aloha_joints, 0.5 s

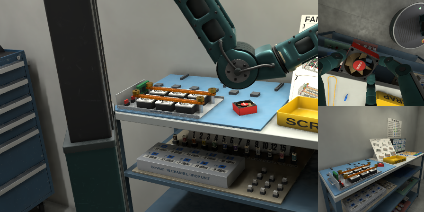R joints 16 20 97 -22 -83 -148, 507 -163 1015, 0 0 -100, -62 78 0, 55, tips 0 -58 152, 21 12 158, -21 12 158. Torso joints 833. Base. Camera -17 -997 1444, 5 94 -35, 99 -10 -11
[0.273, 0.347, 1.691, -0.389, -1.451, -2.587, 0.37, 0.000, -0.058, 0.152, 0.021, 0.012, 0.158, -0.021, 0.012, 0.158, 0.833, 0.000, 0.000, 0.000]

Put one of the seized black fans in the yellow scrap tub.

[0.009, 0.365, 1.671, -0.552, -1.627, -2.262, 0.27, 0.000, -0.035, 0.150, 0.014, 0.008, 0.156, -0.013, 0.007, 0.156, 0.833, 0.000, 0.000, 0.000]
